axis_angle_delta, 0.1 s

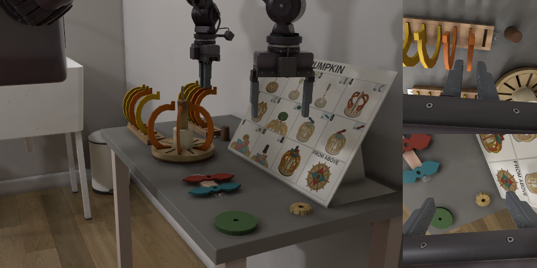R 514 -318 942, 0 0 -100, 93 -38 -1, 95. L 586 176 920, 0 0 -100, -1 -100 0, 17. Base. Camera -16 -1044 1146, 42 87 -28, 90 -44 0

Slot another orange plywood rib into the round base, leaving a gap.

right position: 0.0 0.0 0.0
left position: 0.0 0.0 -2.2; rotation: 0.38 -0.93 -0.03 0.2
base: 0.0 0.0 0.0
